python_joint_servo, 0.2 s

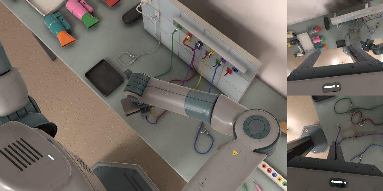R joints 94 -1 -103 115 -93 76 -134, 385 115 108, 1 1 -100, 94 -33 0, 3. L joints -18 137 33 81 133 -102 17, 517 453 556, 0 0 -100, 0 -100 0, 128. Torso joints 708. Base. Camera 220 -206 1185, 18 33 -93, 77 -63 -7
right.servo_j([1.641, -0.025, -1.792, 2.013, -1.616, 1.334, -2.334])
right.gripper.move(0.003)
left.servo_j([-0.313, 2.383, 0.584, 1.408, 2.319, -1.786, 0.295])
left.gripper.move(0.128)
torso.move(0.708)
base.move(0.000, 0.000, 0.000)

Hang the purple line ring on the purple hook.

right.servo_j([1.588, 0.019, -1.859, 2.078, -1.701, 1.307, -2.297])
right.gripper.move(0.000)
